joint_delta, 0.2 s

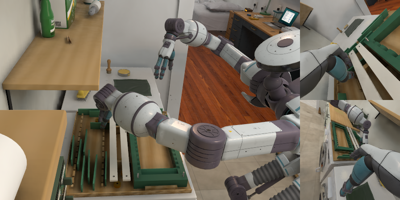R joints 116 88 -54 118 116 -78 -22, 562 -397 193, 0 0 -100, 58 82 0, 119, tips 21 -14 152, 34 130 154, 9 130 155. L joints 130 19 -93 70 118 -53 -55, 888 -120 48, 20 -10 -97, 7 99 -8, 16, tips 21 -40 153, 30 -76 155, 6 -76 155. Torso joints 274. Base. Camera 873 1059 825, -14 -87 -48, -99 12 7

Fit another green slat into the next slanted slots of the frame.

Rt500500500i500500500 L500500500500500500500499t500499500i500501500m500502500 B500500500
